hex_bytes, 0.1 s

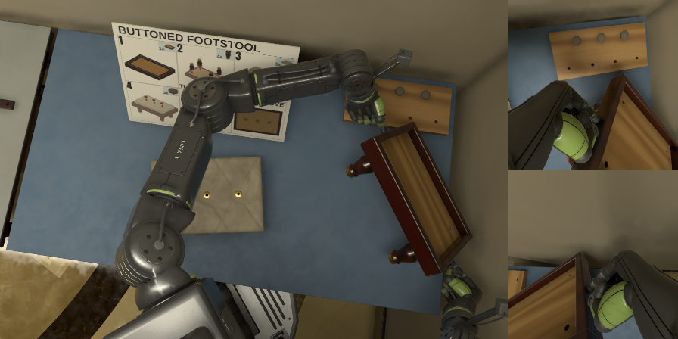R 436 1076 -18, -21 54 81, 80 57 -18, 0, tips 21 44 80, 16 57 127, 7 44 75, -10 40 66, -22 39 60. L 298 1059 285, 46 53 -71, -1 -80 -60, 0, tips 21 -44 80, 16 -55 127, 6 -44 74, -10 -40 66, -22 -39 60. Base. Camera 1236, 0 98 18, 100 0 0

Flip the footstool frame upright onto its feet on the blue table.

800800800800800800FFF800800800800800800800800800800800800800800800800800800800800800FFF800800800800800800800800800800800800800800800800800800
